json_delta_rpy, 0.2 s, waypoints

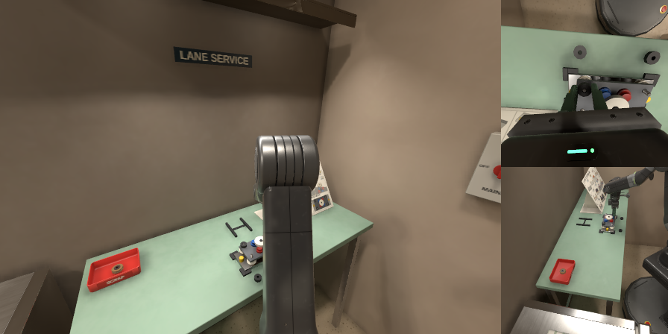R 547 101 59, 0 0 -100, -84 54 0, 26. Base. Camera -79 28 606, 90 27 -35, 29 -96 0

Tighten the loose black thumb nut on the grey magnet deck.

{"arm": {"rotation": {"roll": 0.2, "pitch": -0.1, "yaw": -24.9}, "grip": 0.30}, "base": {"forward": 0.0, "left": 0.4, "turn_left": 0.0}}
